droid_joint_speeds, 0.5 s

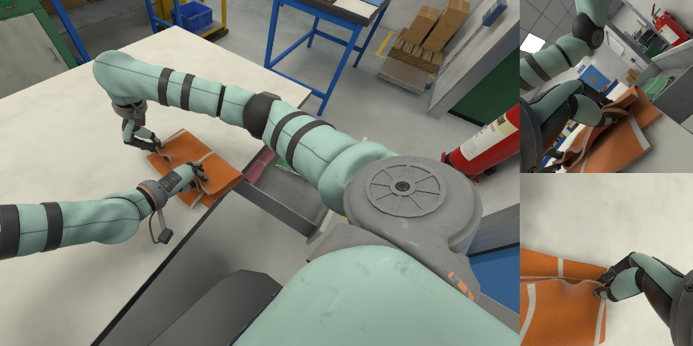R joints 71 33 -45 72 103 -117 24, 561 -144 838, -28 -47 -84, 41 73 -55, 2, tips 13 27 106, 19 42 105, 1 41 107. L joints 98 22 -113 97 113 34 -39, 414 -183 835, 12 -61 -79, -15 77 -62, 2, tips 12 -28 105, 23 -41 105, 2 -44 107. Torso joints 199. Base. Head -43 49. Camera 143 -54 1306, 34 -45 -83, -67 -73 12

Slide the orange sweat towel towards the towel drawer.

[0.00, 0.03, 0.01, 0.01, 0.02, -0.01, -0.01, 0.86, -0.004, -0.053, 0.013, 0.005, 0.050, 0.011, -0.004, 0.049, 0.008, 0.01, -0.01, 0.00, -0.01, 0.01, -0.01, 0.00, 0.85, -0.003, 0.055, 0.014, 0.004, -0.051, 0.011, -0.002, -0.043, 0.007, 0.000, 0.000, 0.000, 0.000, 0.00, 0.00]
